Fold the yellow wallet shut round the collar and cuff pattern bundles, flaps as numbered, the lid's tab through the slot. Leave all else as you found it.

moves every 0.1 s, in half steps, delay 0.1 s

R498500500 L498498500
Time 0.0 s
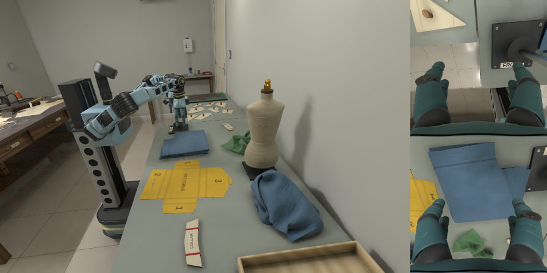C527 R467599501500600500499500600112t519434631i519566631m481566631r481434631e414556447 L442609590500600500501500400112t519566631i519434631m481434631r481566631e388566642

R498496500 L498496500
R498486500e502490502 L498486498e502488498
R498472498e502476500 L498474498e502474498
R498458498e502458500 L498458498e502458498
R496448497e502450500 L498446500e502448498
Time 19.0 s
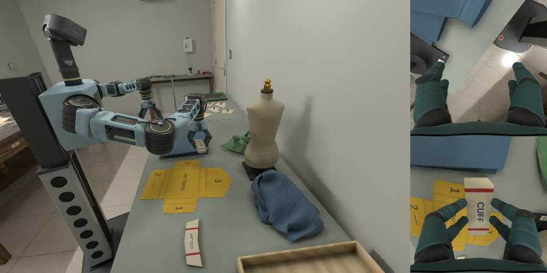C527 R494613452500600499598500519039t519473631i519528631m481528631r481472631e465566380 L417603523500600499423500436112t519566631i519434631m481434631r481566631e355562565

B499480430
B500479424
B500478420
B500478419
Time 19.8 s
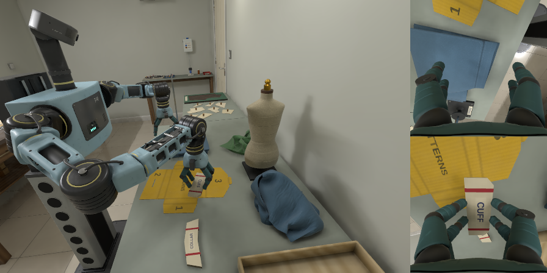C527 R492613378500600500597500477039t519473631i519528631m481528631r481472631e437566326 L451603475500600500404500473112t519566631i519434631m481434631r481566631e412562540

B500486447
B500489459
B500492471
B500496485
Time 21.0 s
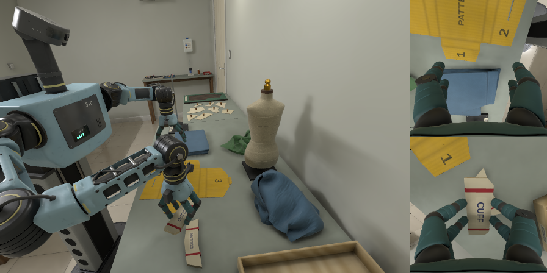C527 R482613350500600500592500460039t519473631i519528631m481528631r481472631e418566307 L459603452500600500400500491112t519566631i519434631m481434631r481566631e432562523

R495510625500480500500 L538518591500522500500
R495512635500476500500 L540518591500526498500
R495512635500474500500 L537516584500526498500
R495512635502474500500e544504590 L530512569500524498500
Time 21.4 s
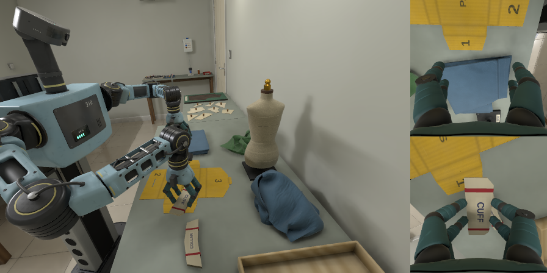C527 R482615369500600499595500470039t519473631i519528631m481528631r481472631e426568317 L465606466500600500400500504112t519566631i519434631m481434631r481566631e423558529

R495512635502474498500e541498593 L522508553502520500500
R495512635502474498500 L512504531
R495514635500476498500
R494518627500478498500 L500498502500502498500
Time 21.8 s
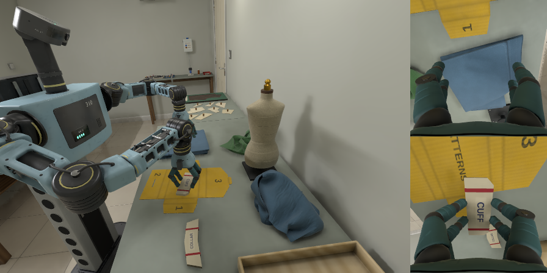C527 R481618393500600500599500485039t519473631i519528631m481528631r481472631e433569333 L470608476499600500401499516112t519566631i519434631m481434631r481566631e418555532

R494524615502480498500
R494532586502486498500
R495536556502492498500
R497528526
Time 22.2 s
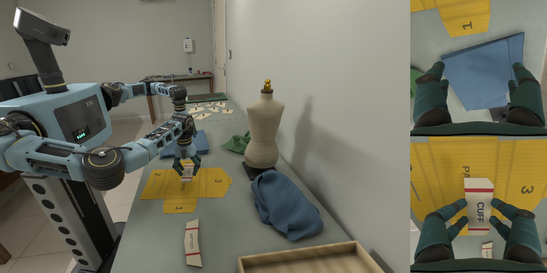C527 R481622413500600499600500497039t519473631i519528631m481528631r481472631e436569351 L471608477500600500401500517112t519566631i519434631m481434631r481566631e418555532

R499516508
hold
hold
hold
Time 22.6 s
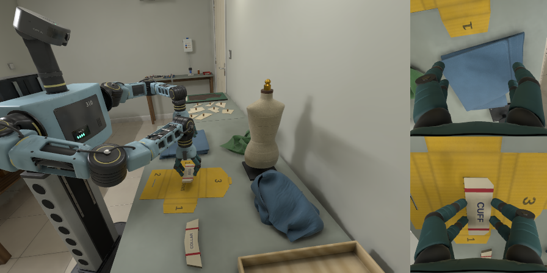C527 R481626416500600500600500499039t519473631i519528631m481528631r481472631e436571354 L471608476500600500401500517112t519566631i519434631m481434631r481566631e418555532

hold
hold
L498498498
R499498496
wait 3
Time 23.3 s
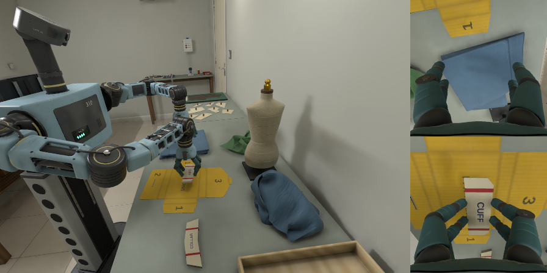C527 R481626416500600500600500499039t519473631i519528631m481528631r481472631e436571354 L471608476500600500401500517112t519566631i519434631m481434631r481566631e418555532

R496524499500498500500
R496548499
R494564499
R496556497500498500500
R496538497
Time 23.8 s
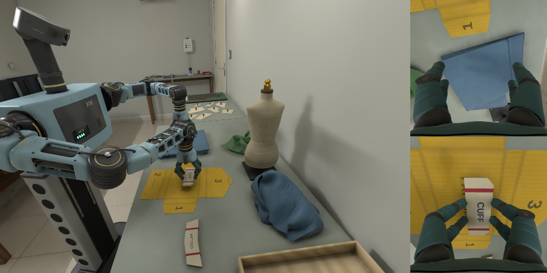C527 R481632416500600500600500500039t519473631i519528631m481528631r481473631e435573355 L471608476500600500401500517112t519566631i519434631m481434631r481566631e418555532

hold
hold
hold
hold
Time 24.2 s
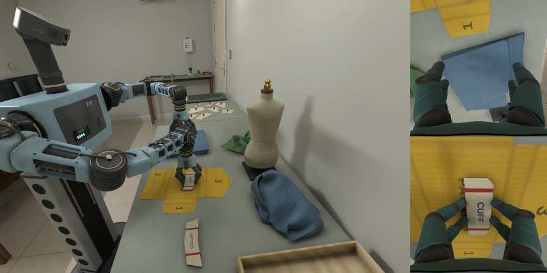C527 R480637416500600500600500500039t519473631i519528631m481528631r481472631e434575356 L471608476500600500401500517112t519566631i519434631m481434631r481566631e418555532

Rt500504499i500494499m500494499r500506499
Rt500499500i500499500m500500499r500499500
Rt500498500i500502500m500502500r500498500
Rt500496500i500504500m500504500r500496500
Rt500489500i500511500m500510500r500490500
Rm500510500
Rt500493500i500507500m500507500
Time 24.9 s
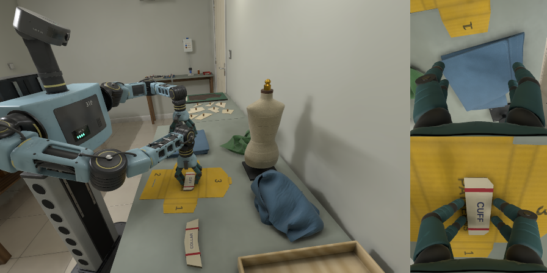C527 R480637416500600500600500500053t519465631i519535631m481534631r481466631e434575355 L471608476500600500401500517112t519566631i519434631m481434631r481566631e418555532

Ri500502500
hold
hold
R498484498
R499462496
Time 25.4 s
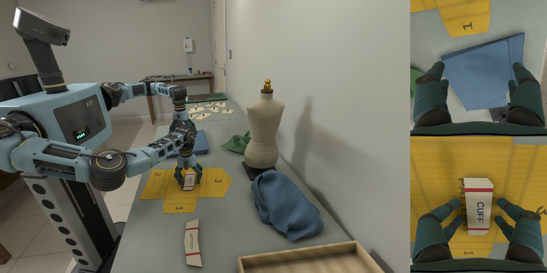C527 R480637416500600500600500500061t519461631i519539631m481539631r481461631e434575355 L471608476500600500401500517112t519566631i519434631m481434631r481566631e418555532

R499436484e512470480
R501414464
R504416434
R508436404500498500500
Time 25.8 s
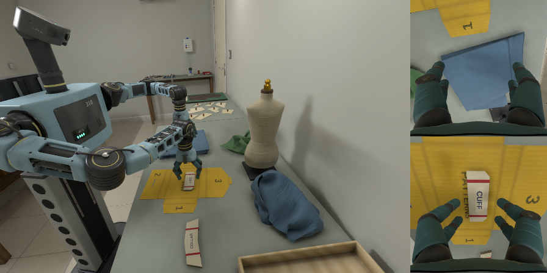C527 R481626413500600500600500500061t519461631i519539631m481539631r481461631e435571352 L471608477500600500401500517112t519566631i519434631m481434631r481566631e418555532

R510464382
R512484372500496502500
R511494368
R511498368e472490411
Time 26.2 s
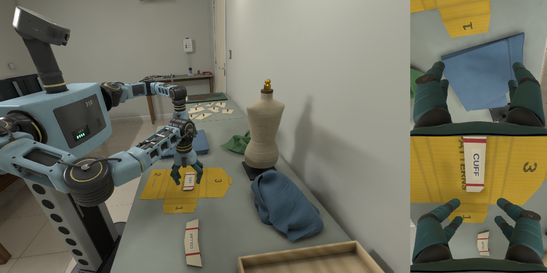C527 R483620394500600500600500502061t519461631i519539631m481539631r481461631e434569337 L471608476500600500401500517112t519566631i519434631m481434631r481566631e418555532

R511500368500498500500e469492417
R511500366498496500500e466490422
R511500368e462492430 L498498498
R511500368500496500500
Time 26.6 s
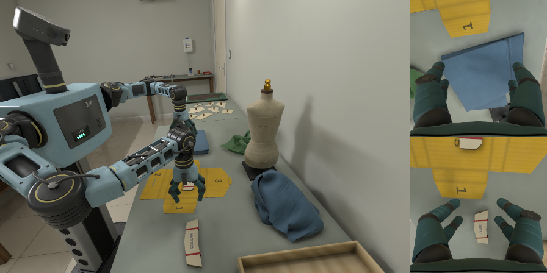C527 R485620371500600500600500504061t519461631i519539631m481539631r481461631e428568322 L471608476500600500401500517112t519566631i519434631m481434631r481566631e418555532

R512508374
R510518382500498500500
R507532408
R505542440
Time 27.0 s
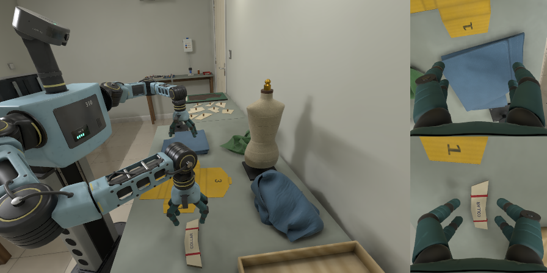C527 R487622350500600501600500505061t519461631i519539631m481539631r481461631e421567311 L471608476500600500401500517112t519566631i519434631m481434631r481566631e418555532

R502538470
R498524487
hold
hold
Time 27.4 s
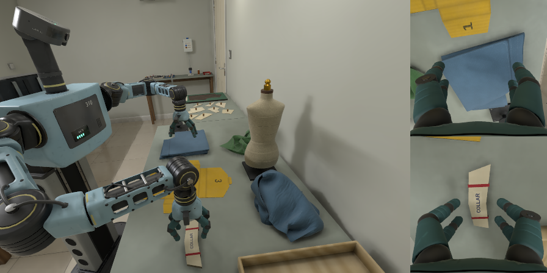C527 R488627344500600500600500505061t519461631i519539631m481539631r481461631e419569309 L471608476500600500401500517112t519566631i519434631m481434631r481566631e418555532

hold
R500524498500496500500
R500546498498492500500
R500560498
R500554498
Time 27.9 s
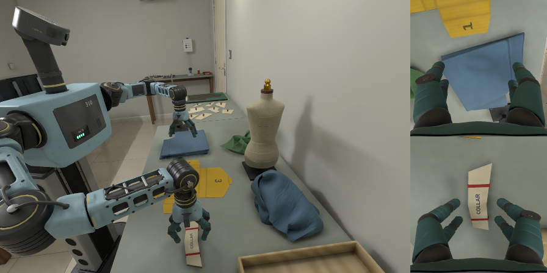C527 R488631344500600500600500507061t519461631i519539631m481539631r481461631e419570310 L471608476500600500401500517112t519566631i519434631m481434631r481566631e418555532

R500534498500498498500
R498516500
R498504500
hold
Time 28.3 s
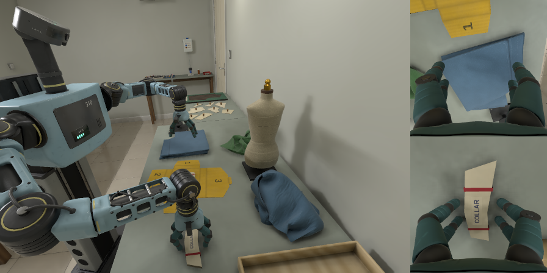C527 R488637344500600500600500509061t519461631i519539631m481539631r481461631e419573311 L471608476500600500401500517112t519566631i519434631m481434631r481566631e418555532

hold
R498502500500500500500t500512500i500488500m500488500r500512500
R498500500
Rt500512500i500488500m500488500r500512500
Rt500501500i500498500m500498500r500502500
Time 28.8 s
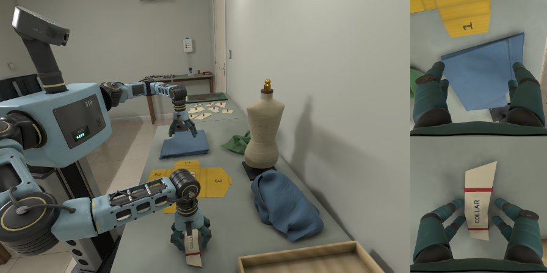C527 R488637344500600500600500509048t519469631i519533631m481532631r481468631e419573311 L471608476500600500401500517112t519566631i519434631m481434631r481566631e418555532

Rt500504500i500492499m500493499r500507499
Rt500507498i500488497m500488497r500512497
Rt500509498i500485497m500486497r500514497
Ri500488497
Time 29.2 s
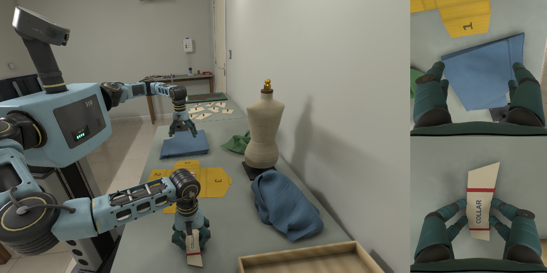C527 R488637344500600500600500509038t519473631i519528631m481526631r481472631e419573311 L471608476500600500401500517112t519566631i519434631m481434631r481566631e418555532

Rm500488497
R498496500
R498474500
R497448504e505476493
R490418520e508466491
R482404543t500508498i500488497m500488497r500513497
